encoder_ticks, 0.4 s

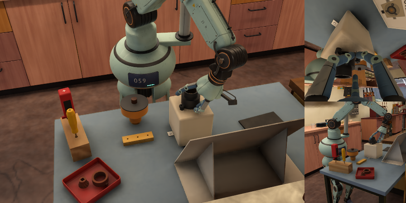R joints -28 38 82 -15 75 101, 434 189 168, -24 -33 -91, 44 -88 20, 52, tips 0 -10 147, 9 5 146, -71 41 147. Torso joints 261. Base. Camera 1325 11 886, -79 2 -61, 4 100 -3
1729,2478,2987,1882,2896,3193,52,0,-10,147,9,5,146,-71,41,147,261,0,0,2048

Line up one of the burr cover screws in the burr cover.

1758,2379,3138,1930,2689,3139,51,0,-8,147,7,4,146,-71,41,147,261,0,0,2048
